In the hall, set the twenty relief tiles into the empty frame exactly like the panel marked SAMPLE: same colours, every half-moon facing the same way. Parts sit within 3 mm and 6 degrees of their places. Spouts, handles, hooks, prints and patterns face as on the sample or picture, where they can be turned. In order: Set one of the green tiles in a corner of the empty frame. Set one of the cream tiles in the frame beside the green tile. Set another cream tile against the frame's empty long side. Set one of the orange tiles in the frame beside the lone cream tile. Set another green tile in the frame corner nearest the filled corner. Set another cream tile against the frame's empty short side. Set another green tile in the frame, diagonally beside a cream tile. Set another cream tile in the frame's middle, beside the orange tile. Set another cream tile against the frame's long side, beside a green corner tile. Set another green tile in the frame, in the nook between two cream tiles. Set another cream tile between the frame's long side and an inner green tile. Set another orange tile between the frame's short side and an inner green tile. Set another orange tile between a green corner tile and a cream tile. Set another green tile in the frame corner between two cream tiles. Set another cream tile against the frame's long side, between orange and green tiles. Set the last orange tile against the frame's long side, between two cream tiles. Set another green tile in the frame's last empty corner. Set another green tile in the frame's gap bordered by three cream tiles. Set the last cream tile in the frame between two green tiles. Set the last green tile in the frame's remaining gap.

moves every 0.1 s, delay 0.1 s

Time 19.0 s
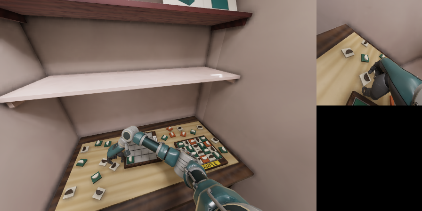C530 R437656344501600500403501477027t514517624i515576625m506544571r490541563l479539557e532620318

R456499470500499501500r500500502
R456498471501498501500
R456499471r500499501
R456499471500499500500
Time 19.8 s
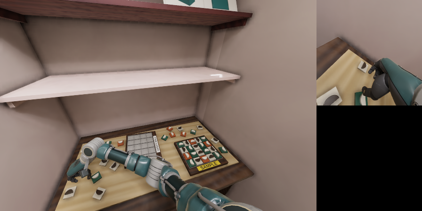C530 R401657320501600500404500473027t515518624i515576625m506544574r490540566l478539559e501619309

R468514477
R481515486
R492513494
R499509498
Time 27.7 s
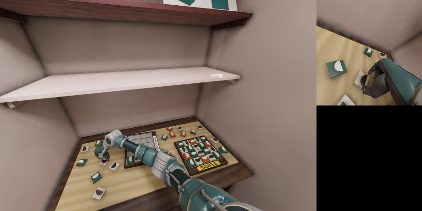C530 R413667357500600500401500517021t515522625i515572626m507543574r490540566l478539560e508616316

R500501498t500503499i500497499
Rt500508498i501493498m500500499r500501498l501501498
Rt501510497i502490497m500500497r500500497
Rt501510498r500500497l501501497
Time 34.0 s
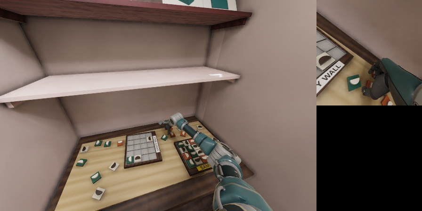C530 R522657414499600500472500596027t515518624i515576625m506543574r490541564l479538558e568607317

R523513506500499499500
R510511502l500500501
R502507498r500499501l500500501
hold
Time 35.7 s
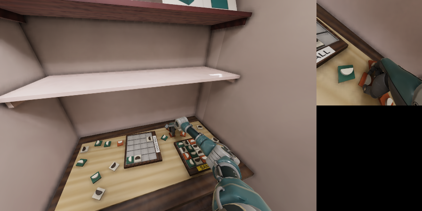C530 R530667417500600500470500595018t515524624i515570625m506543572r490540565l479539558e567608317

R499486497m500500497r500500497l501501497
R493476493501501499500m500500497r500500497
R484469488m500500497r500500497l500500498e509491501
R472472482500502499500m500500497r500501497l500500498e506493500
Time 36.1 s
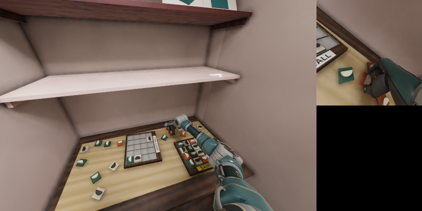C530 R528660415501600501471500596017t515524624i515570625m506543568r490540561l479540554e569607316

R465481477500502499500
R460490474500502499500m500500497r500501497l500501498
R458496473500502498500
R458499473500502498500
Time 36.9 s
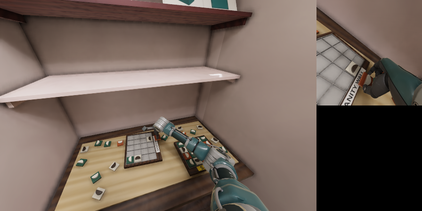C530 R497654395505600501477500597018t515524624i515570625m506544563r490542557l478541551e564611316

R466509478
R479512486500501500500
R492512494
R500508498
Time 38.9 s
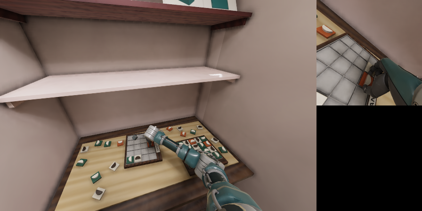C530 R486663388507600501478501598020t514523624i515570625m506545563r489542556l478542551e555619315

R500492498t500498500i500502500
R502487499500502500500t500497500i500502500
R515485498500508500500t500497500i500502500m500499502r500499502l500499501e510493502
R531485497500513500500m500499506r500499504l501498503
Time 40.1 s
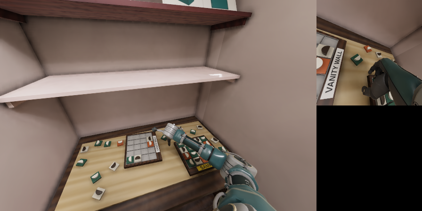C530 R526656386504600498531500595026t515518624i515575625m506543574r490540565l478540557e580610307

R556499495500519500500l501500501
R556499494500520500500l501499501
R556500494500520500500
R557500494500520500500
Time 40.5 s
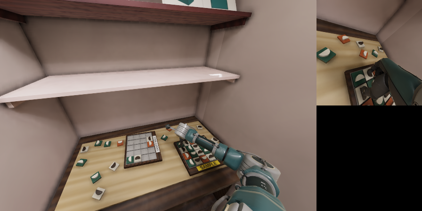C530 R550656384503600498556500583026t515518624i515575625m506543574r490540566l479540559e591603302

R557500495500520500500
R556499495500520500500
R556500495501520500500
R556500494501520500500
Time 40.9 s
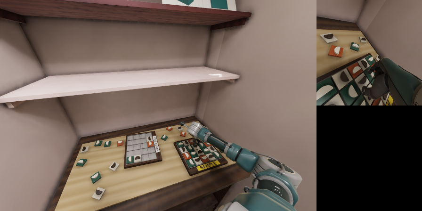C530 R573656383501600498578501563026t515518624i515575625m506543574r490540566l479539560e597599296

R556500494500519499500e506498492
R556499494500519499500e504497495
R556499495501520499500e502499497
R555501494501520500500
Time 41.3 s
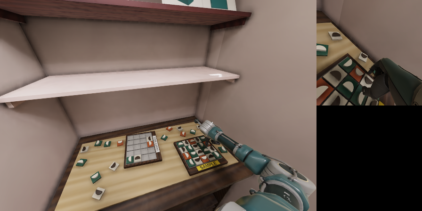C530 R597656381500600498592500539026t515518624i515575625m506543574r490540566l479539560e600598292

R549505495501518500500
R541509495501516499500
R526511497500512499500
R511511498500508499500
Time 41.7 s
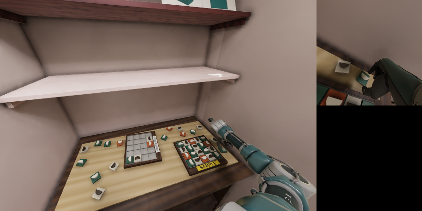C530 R618658380500600500599500513026t515518624i515575625m506543574r490540566l479539560e599599293

R502506499
hold
hold
R499502498t500503500i500498500
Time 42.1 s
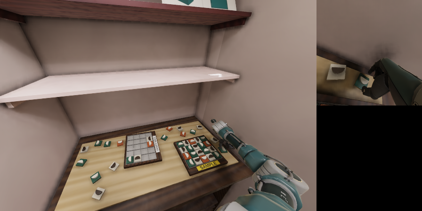C530 R621662380500600500600500506026t515518624i515575625m506543574r490540566l479539560e598600294

R498505498t500505500i500496500
R498506498i500496500
R498505499t500504500i500496500
R499504499t500504500i500496500
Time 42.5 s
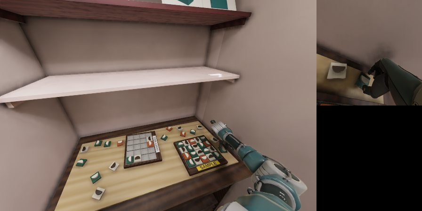C530 R621664379501600499600500506020t515523624i515572625m506543574r490540566l479539560e597601294

R499504498t500504500i500496500
R499504498t500504500i500496500
R499503498t500504500i500496500
Rt500504500i500496500
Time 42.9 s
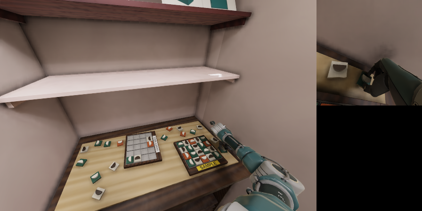C530 R621666380501600499600500506013t515527624i515567625m506543574r490540566l479539560e596602295

Rt500504500i500496500
Rt500504500i500495500
Rt499502500i500495500
Rt499499500i500495500
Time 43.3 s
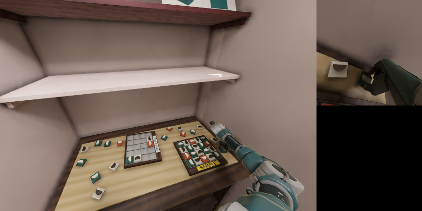C530 R621666380501600500600499506007t515531625i515563626m506543574r490540566l479539560e596602295

Ri501494500
R500498498t500502500i500497500
R500494498t501507498i501495498m500500499l500500499e502495501
R498487499500498500500t501511497i501492497m500500497r500500497l500500498
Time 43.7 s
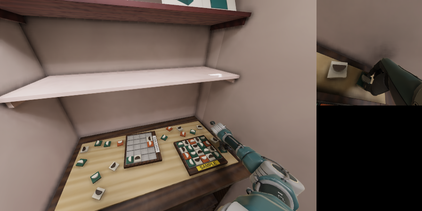C530 R621666379500600499600500506007t515530625i515560626m506543574r490540566l479539560e596602295

R489476498500493500500t501513496i502489496l501500497
R478470495500487500500i502488496m500500497r500500497l501501497
R464474493500483500500m500500497r500500497
R453483493500481501500m500500497r500500497l501501498
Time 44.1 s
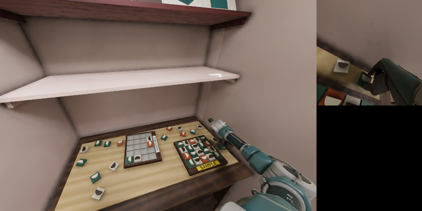C530 R614656379501600500598499519005t515532624i516560626m506544571r490540563l479540556e600598291

R447492494500481501500m500500497r500500497l500500498e504500492
R445497493500481500500e502499496
R444499493500480500500m500500497r500501497l500500498e501499499
R444499493500480501500e499499502
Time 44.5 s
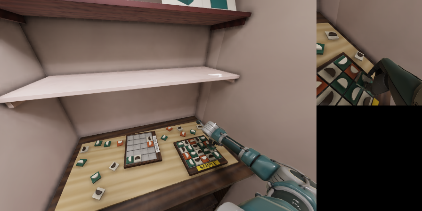C530 R592654376501600500589499546005t515532624i516560626m506544568r490540560l479540554e603598287

R445499493500480501500m500500497r500501498l500501498e498498505
R445499494500480500500e497496509
R445499493500480500500m500501497r500501498e496495512
R445499493500481501500e495494514
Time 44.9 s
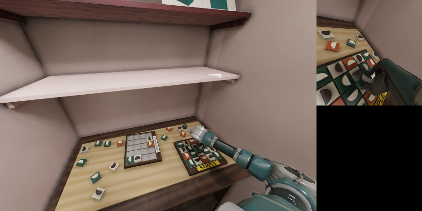C530 R569654374501600500572499569005t515532624i516560626m506544565r490541557l478541552e602597289

R445499493500481501500r500501499l500501499
R445499493500480501500
R444498493500480500500r499502499
R444498493500480500500
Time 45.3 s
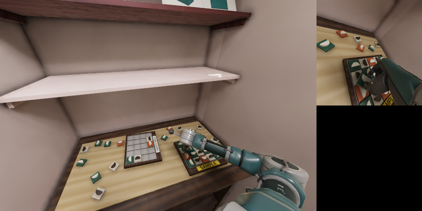C530 R547654371501600500550500587005t515532624i516560626m507545563r490542556l478542551e599595296

R444498494500480501500
R445499493500480501500
R445499493500480501500
R445499493500481500500
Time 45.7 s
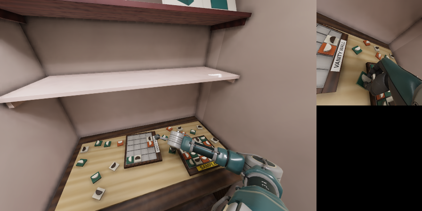C530 R524654368502600500523500597005t515532624i516560626m507545563r489543556l478542551e591602302

R445499493500481500500
R446500493501481500500
R451504493501481501500
R458508494500483501500
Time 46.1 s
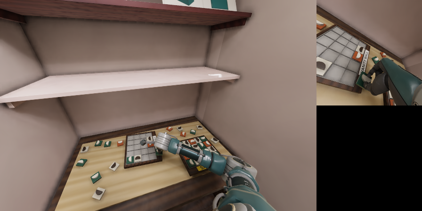C530 R501654366502600500495500600005t515532624i516560626m507545563r489543556l478542551e579612306

R475511496500488500500
R491512497500493500500
R500508498500497501500
hold
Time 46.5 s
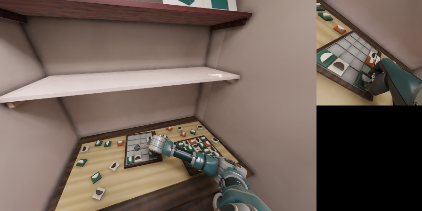C530 R493659365503600500479501598005t515532624i516560626m507545563r489543556l478542551e573616308

hold
R500499499501500500500
hold
hold
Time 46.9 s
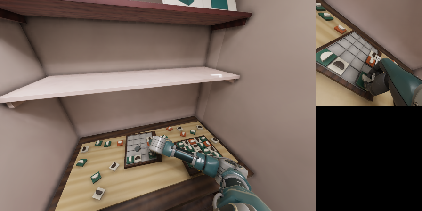C530 R493660365502600500479500598005t515532624i516560626m507545563r489543556l478542551e573616307

R501501499501499502500
R502503499501498503500
R501504498501498502500
R500504499
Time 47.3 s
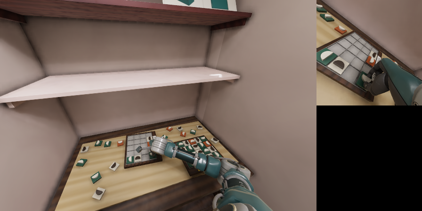C530 R493661365499600501477499597005t515532624i516560626m507545563r489543556l478542551e575616306

R499504499
R500503499
R500503498
R500503499
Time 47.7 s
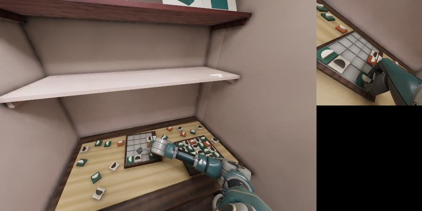C530 R493663365499600501477498597005t515532624i516560626m507545563r489543556l478542551e575616306

hold
hold
R500500498
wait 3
Rt500505499i501494498
R500499499t500499500i500499500
Ri500501500
R500497499t500498500i500501500
R500492499t500498500i500502500e502495504
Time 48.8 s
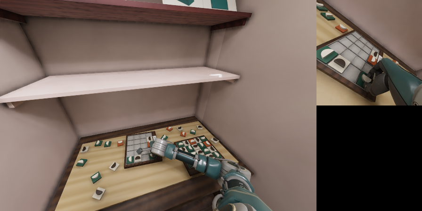C530 R493663365499600501477498597007t515531624i516561626m507545563r489543556l478542551e575617305

R502487499501501500500t500497500i500503500e504492505
R514484503500504500500t500494500i499507500m500499504r500498504l501498502
R529485507500508500500t500496500l500499503
R542490511500511500500t500497500m500499508r500498507l501498506
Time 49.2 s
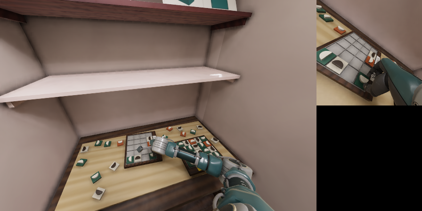C530 R495659366499600502479498598012t515527624i515565626m507545564r490543556l478541551e577613307

R548496512499513500500m500500505r500500504l500500504
R551499514499515500500m500501504r500500504
R551500514500515500500m500500502l500500502
R550500513500515499500m500500502r500500502
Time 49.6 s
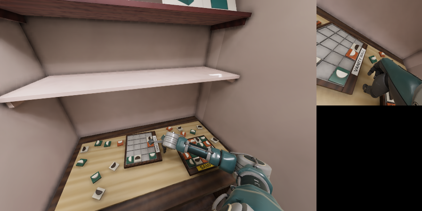C530 R514656371499600501497499600017t515525624i515569626m507544571r490541563l478540557e588604304

R550500513500515499500m500500502r500500502e520471495
R551500513500514500500m500500502l501500501e517470496
R551499514499514500500r500499501e515472496
R551499513499515499500e512476496
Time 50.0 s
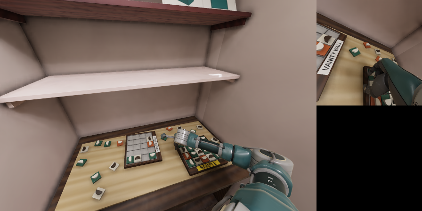C530 R535656378499600502519499598017t515524624i515569626m507544573r490541565l478540558e596593302

R551499514500515499500l500499501
R551500513500515499500
R551500513500515500500
R551499513500515500500
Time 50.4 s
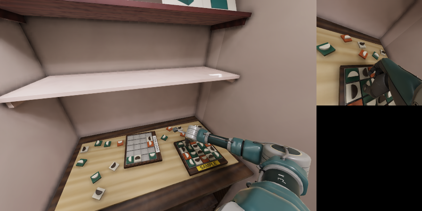C530 R557656384500600501539499592017t515524624i515569626m507543574r490540566l478539559e600585300

R551499513500514499500l501500500
R551500513500514499500e500500500
R551500513500514499500e499497503
R550499514500515499500
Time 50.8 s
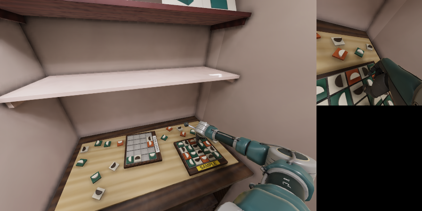C530 R578657390500600500557500582017t515524624i515569626m507543574r490540566l479539560e601586298

R550499514500515500500
R550499513500515500500
R549500513500514499500
R545504512500512499500
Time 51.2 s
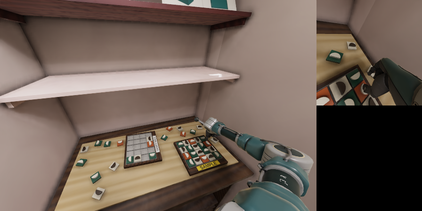C530 R599656397499600500574501567017t515524624i515569626m507543574r490540566l479539560e599585301

R538509510501509499500
R524512506501505499500
R510512502
R501507499
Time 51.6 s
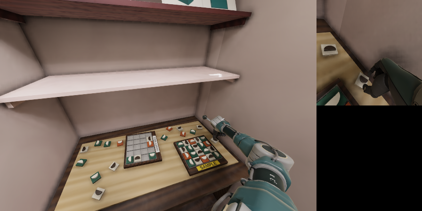C530 R616660402500600500582500557017t515524624i515569626m507543574r490540566l479539560e593592305

hold
hold
hold
hold
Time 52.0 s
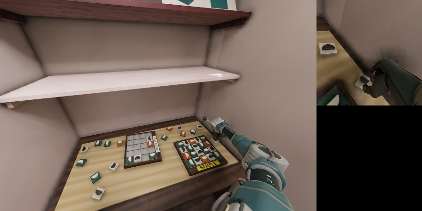C530 R616662402500600500582500557017t515524624i515569626m507543574r490540566l479539560e592593306

hold
hold
R500498496
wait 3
R499505499t500502500i500495499
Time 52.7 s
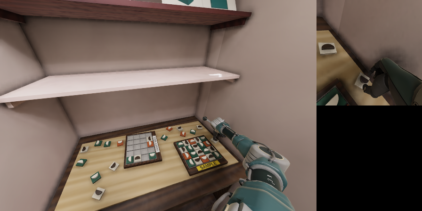C530 R616662402500600500582500557017t515524624i515569626m507543574r490540566l479539560e593593305

R498511499t500505500i500493499
R498511498
R499505498500500500500t500504500i500496500
Rt500504500i500497500
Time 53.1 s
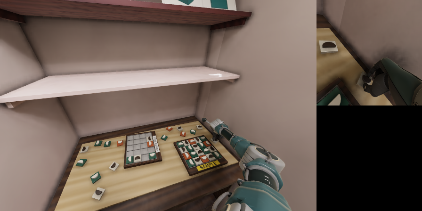C530 R616666402500600500582500557010t515528624i515564625m507543574r490540566l479539560e591596306

Rt500504500i500496500
Rt500504500i500496500
Rt500502499i500498499
R500498497t501506498i501494498m500500499r500500499l500500499
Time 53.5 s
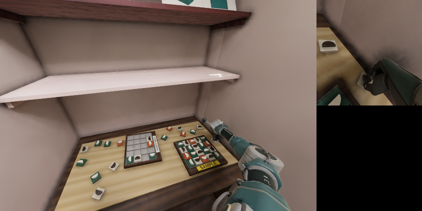C530 R616666402500600500583500556006t515531625i515561626m507544574r490540566l479539560e591596306

R500493497t501510497i502490497m500500497r500500497l501500497
R498486498500499500500t501511497i502490497
R490476498500496500500t501511497i502490497m500500497r500500497l501501497
R478470498500494500500m500500497r500500497l501500497
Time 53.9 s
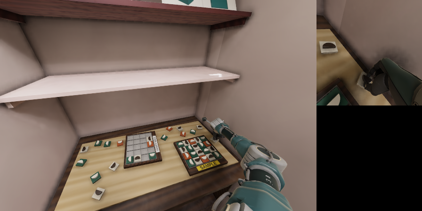C530 R615663402500600500582500558005t515532624i516560625m507544571r490540563l479539557e592594305

R463474499500491500500t501511497m500500497l500500498
R450483501500488501500m500500497r500500497l500500498e503490501
R443492502500487501500
R442496502500487500500m500500497r500501497l500501498
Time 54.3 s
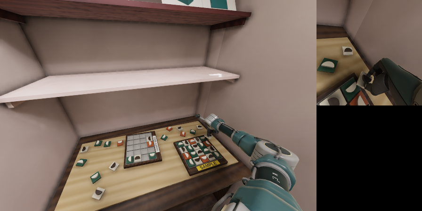C530 R599654403500600500573500569005t515532624i516560625m507544567r490540560l479539554e596587304

R441499501500486500500
R442498502500486500500m500500497r500501498l500501498
R442498502500487501500
R442498502500487501500
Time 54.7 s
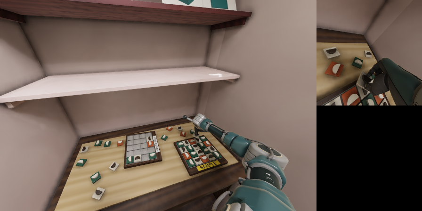C530 R574654404501600500558500582005t515532624i516560625m507544564r490541557l478541552e592592306

R442498502500487500500m500501499r500501499l500501499
R442498502500487500500
R442498502500487500500
R442498502501486501500t502511497r499502499
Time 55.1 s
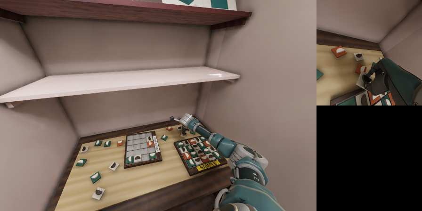C530 R550653406501600499542501591005t515532624i516560625m507545563r490542556l478542551e584600310

R443498502501487501500
R443499502500487500500
R443499503500487500500
R442498503501487500500
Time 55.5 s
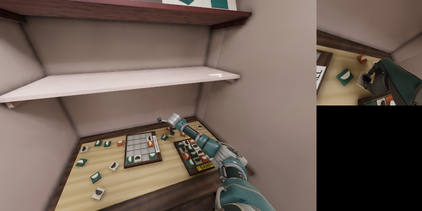C530 R526654407501600499523501597005t516532624i516560625m507545563r489543556l478542551e572606315

R443498502501487500500
R443498501500487500500e465503513
R443498502500487500500
R443498503501487500500
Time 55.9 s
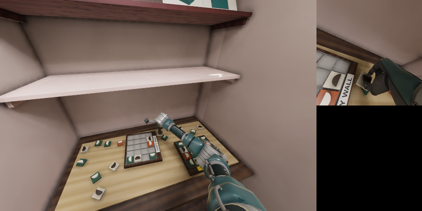C530 R502653408501600499504501600005t516532624i516560625m507545563r489543556l478542551e558610320

R442499502501487500500
R444500502501487500500
R449504501500489501500
R459509501500491500500
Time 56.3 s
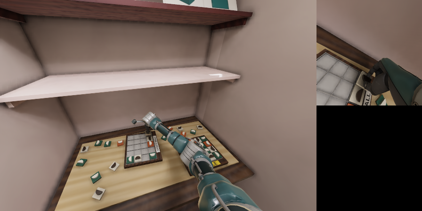C530 R479654410502600499485501599005t516532624i516560625m507545563r489543556l478542551e541610324

R476512500
R491512499501498500500
R499507498
hold
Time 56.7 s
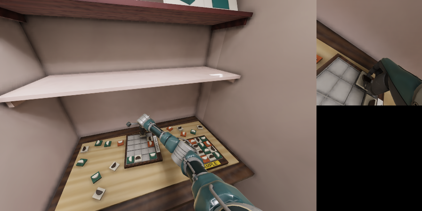C530 R470659410502600499479501598005t516532624i516560625m507545563r489543556l478542551e531610324

hold
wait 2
R501499499
R501499500
hold
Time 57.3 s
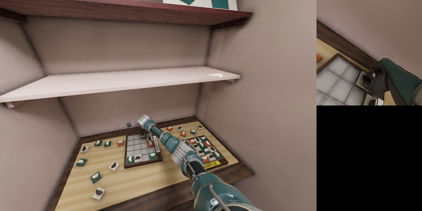C530 R470660410501600500479501598005t516532624i516560625m507545563r489543556l478542551e531610324

hold
hold
R500501498
R501504498
R501506498
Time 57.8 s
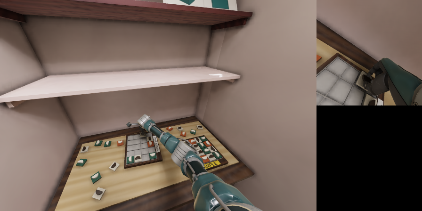C530 R470660410501600500479501598005t516532624i516560625m507545563r489543556l478542551e531610324

R500505498
R500505498
R500504498
hold
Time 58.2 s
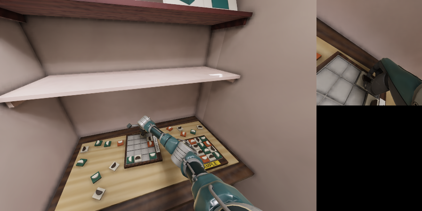C530 R470663410501600500479501598005t516532624i516560625m507545563r489543556l478542551e530611324

hold
hold
Rt500505499i500495499
Rt500499500i500499500
